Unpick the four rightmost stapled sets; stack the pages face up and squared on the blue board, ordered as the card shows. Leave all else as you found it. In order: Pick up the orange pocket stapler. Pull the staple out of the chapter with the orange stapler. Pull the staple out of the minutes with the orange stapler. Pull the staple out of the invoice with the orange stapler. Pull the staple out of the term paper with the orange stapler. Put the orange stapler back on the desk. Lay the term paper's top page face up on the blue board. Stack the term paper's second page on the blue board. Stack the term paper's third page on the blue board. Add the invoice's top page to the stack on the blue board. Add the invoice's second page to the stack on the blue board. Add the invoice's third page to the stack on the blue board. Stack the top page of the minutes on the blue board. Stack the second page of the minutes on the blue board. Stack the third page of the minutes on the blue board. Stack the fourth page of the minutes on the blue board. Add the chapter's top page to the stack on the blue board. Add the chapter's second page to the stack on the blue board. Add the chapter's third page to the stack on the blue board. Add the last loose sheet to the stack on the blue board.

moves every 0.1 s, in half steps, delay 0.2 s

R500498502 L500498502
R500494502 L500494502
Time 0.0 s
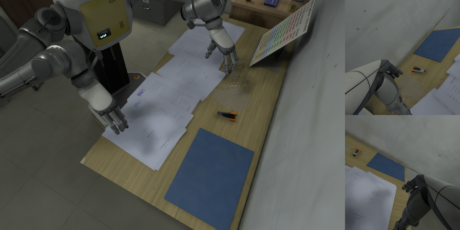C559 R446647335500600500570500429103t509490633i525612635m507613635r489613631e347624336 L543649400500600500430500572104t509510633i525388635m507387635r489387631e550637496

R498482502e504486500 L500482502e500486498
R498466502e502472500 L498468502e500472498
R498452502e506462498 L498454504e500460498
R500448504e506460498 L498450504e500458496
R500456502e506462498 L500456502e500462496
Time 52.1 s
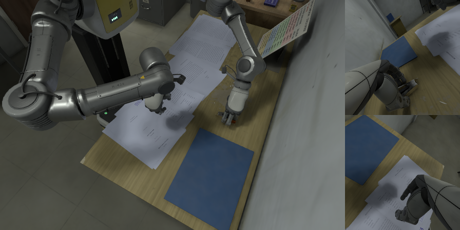C559 R490664359531582549456558431016t515528634i517572636m507547580r489543571e409605316 L557688360500600500532500595041t514478633i526421635m507420635r489455566e545616463

Rt500501500 L494448512t500499500m500501500
Rt500502500 L489446520
L485444537t501496500i500504500m500504500
L478442553500500502500t501495500i500506500m500505500
L476444559t501492500i500508500m500508500
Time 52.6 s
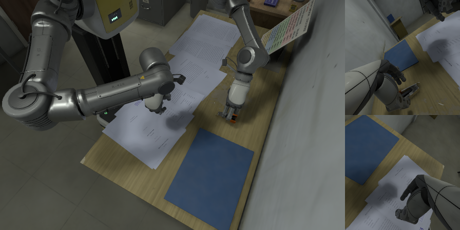C559 R490664359531582549456558431014t515529634i517572636m507547580r489543571e409605316 L556678362501600500532500595043t514479634i525420635m507420635r489457571e549610466

L478450555t501491500i500505500m500509500
L480456549t502490500i500506500m500510500
R498498502 L482462543t501492500m500504500
L487474529t500498500i500505500m500505500
L495488514t500498500i500505500
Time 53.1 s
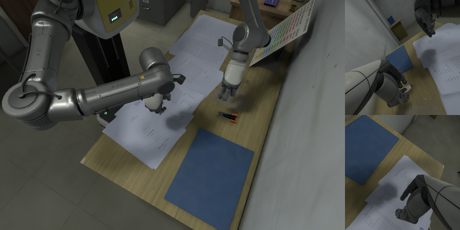C559 R490664359531582549456558431014t515529634i517572636m507547580r489543571e409605316 L550665376501600500531500595018t516466634i526430635m507433635r489457571e556596481

Li500505500m500503500
Lt500496499i500502499m500501499
Lt500501500i500501500m500501500
L498498502t499500500 B499495500
Lt500492498i499505499m500504499r500499499 B498484499
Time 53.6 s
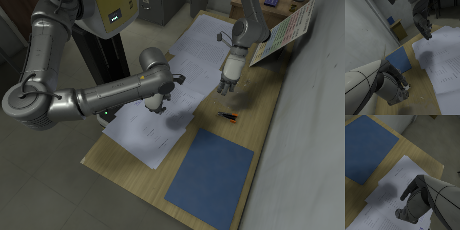C559 R490664359531582549456558431014t515529634i517572636m507547580r489543571e409605316 L549663378500600500532500595009t517462634i525436635m507437635r489457571e557593484

Lt501484495i499509497m499507497r500500497 B495470498
R494500494500500500500 Lt500501501i500499501m500499501r500500501 B493458497
Li501496502 B492448497
B491440496
Li500499500 B489437496
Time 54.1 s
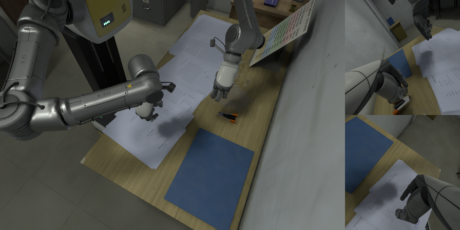C559 R480664348530582548456557431014t515529634i517572636m507547580r489543571e401605308 L539663367500600500532500595001t517457633i525439635m506440634r489457570e550594475

B489437496
B490439496
B491445496
B493454496
B495465497
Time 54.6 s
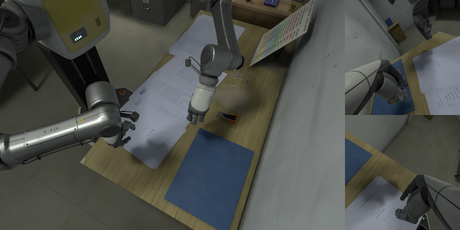C559 R456664323531582548455557432014t515529634i517572636m507547580r489543571e377605284 L515663341500600500534500594008t517461634i525437636m507437636r489457571e528593450

B497478499
hold
hold
hold
hold
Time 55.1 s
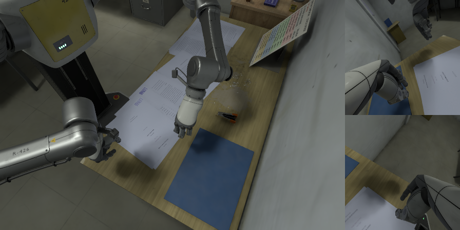C559 R447664313532582548455557432014t515529634i517572636m507547580r489543571e366605273 L506663331500600501534499594008t517461634i525437636m507437636r489457571e517594437

hold
R513510532502504498500 L485512535
R533520565502510498500 L477528573498502500500
R543524584502512498500 L472538595496502502500
R543522582502512498500 L470536593496502502500
